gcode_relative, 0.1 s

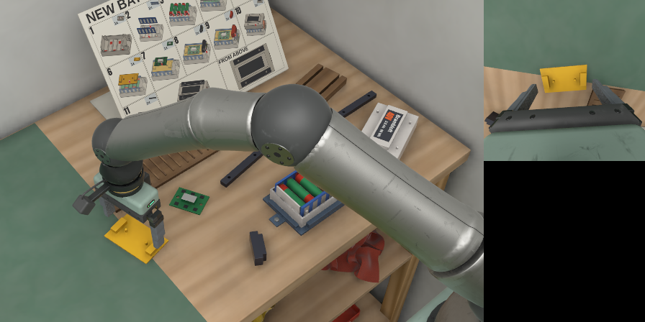R 595 273 46, 0 0 -100, 97 26 0, 110. Base. Camera -104 582 1065, 51 -41 -75, -63 -78 0

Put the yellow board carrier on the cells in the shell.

G91 G1 X-0.2 Y-0.2 Z-3.7 A0.0 B0.0 C0.0 S110.0
